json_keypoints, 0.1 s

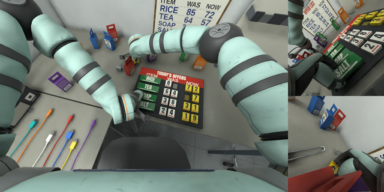R 625 45 14, 0 0 -100, 100 10 0, 33, tips 13 16 104, 17 61 105, 3 61 105. L 340 21 34, 0 -3 -100, -97 26 -1, 32, tips 12 -14 104, 17 -59 105, 3 -59 105. Base. Head 0 54. Camera 143 0 502, 45 0 -89, 0 -100 0
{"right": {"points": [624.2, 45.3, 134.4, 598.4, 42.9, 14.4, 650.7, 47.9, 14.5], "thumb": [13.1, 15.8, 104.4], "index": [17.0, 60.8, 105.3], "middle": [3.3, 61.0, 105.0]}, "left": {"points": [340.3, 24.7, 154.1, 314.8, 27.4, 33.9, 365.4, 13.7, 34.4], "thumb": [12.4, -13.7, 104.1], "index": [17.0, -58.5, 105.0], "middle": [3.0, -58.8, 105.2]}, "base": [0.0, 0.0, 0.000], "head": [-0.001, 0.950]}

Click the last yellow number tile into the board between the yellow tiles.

{"right": {"points": [624.4, 45.4, 133.8, 606.1, 43.6, 13.8, 643.5, 47.2, 13.9], "thumb": [14.9, 37.5, 99.2], "index": [16.7, 47.0, 102.1], "middle": [3.6, 53.5, 103.0]}, "left": {"points": [339.7, 26.1, 147.7, 322.4, 27.3, 27.5, 358.3, 16.5, 28.1], "thumb": [14.2, -36.6, 98.2], "index": [16.8, -44.5, 100.9], "middle": [3.8, -50.8, 102.1]}, "base": [0.0, -0.1, 0.000]}
